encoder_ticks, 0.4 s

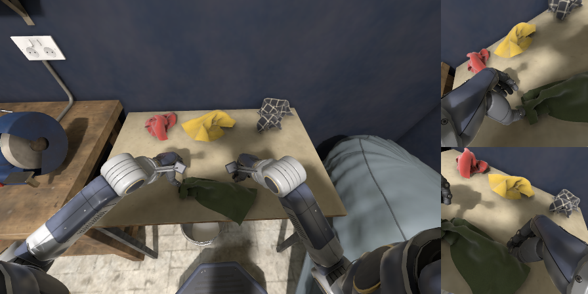R joints 51 17 -75 126 11 -90 41, 408 -74 885, 0 30 -95, 100 -3 -1, 0, tips 14 40 124, 22 49 125, 4 50 125, -12 51 122, -28 53 109. L joints 62 47 -90 125 31 -81 53, 420 118 890, -1 -21 -98, -100 6 0, 40, tips 15 -19 125, 21 -75 126, 4 -74 125, -12 -75 121, -27 -77 109. Torso joints 546. Base. Head -3 50. Camera 110 -4 1402, 64 -4 -77, -5 -100 0
2629,2243,1197,3480,2171,1028,2515,0,14,40,124,22,49,125,4,50,125,-12,51,122,-28,53,109,2754,2586,1022,3470,2395,1131,2652,40,15,-19,125,21,-75,126,4,-74,125,-12,-75,121,-27,-77,109,546,0,0,2048,2013,2616

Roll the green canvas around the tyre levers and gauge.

2721,2238,1163,3485,2282,1046,2316,35,14,19,124,22,73,126,4,68,125,-13,71,122,-28,73,109,2779,2628,995,3459,2481,1209,2496,38,15,-20,125,21,-74,126,4,-73,125,-12,-74,122,-28,-76,109,546,0,0,2048,2012,2616
